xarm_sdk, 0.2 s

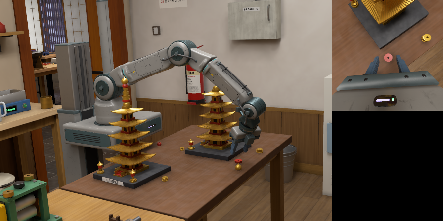R 604 129 56, -42 27 -87, 54 84 0, 49. Base. Camera 1373 -1442 631, -56 80 -22, 82 57 -6
arm.set_servo_cartesian([604.1, 128.8, 56.3, -180.0, -29.8, 147.4])
arm.set_gripper_position(380)
base.move(0.0, 0.0, 0.0)

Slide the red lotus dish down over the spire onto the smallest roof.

arm.set_servo_cartesian([597.6, 134.3, 37.2, -180.0, -29.7, 147.4])
